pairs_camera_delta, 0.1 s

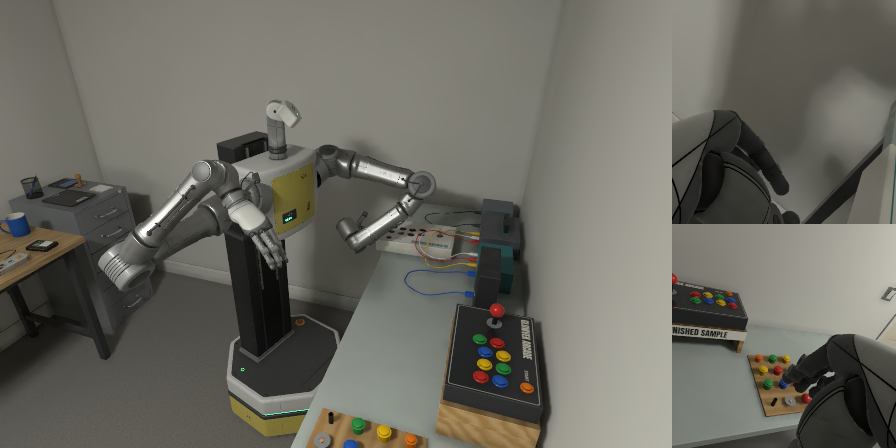R -169 73 1093, 26 84 48, 55 28 -79, 104, tips 9 -10 133, 25 112 135, 7 113 135, -11 113 131. L 157 60 1852, 75 41 52, 45 25 -86, 8, tips 17 -32 122, 19 -65 124, 7 -47 80, -11 -43 71. Base. Camera 904, -1 -88 -47

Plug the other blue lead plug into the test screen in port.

R: position x=+0 y=+0 z=+0 thumb thumb_x=+0 thumb_y=+0 thumb_z=+0 | L: position x=+5 y=+6 z=+1 rotation rx=+1.2 ry=+3.8 rz=-0.5 grip=-6 thumb thumb_x=+1 thumb_y=-5 thumb_z=+0 index index_x=+1 index_y=+5 index_z=+0 middle middle_x=+0 middle_y=+0 middle_z=-1 ring ring_x=+0 ring_y=+0 ring_z=+0 | base forward=+0 left=+0 turn_left=+0.0
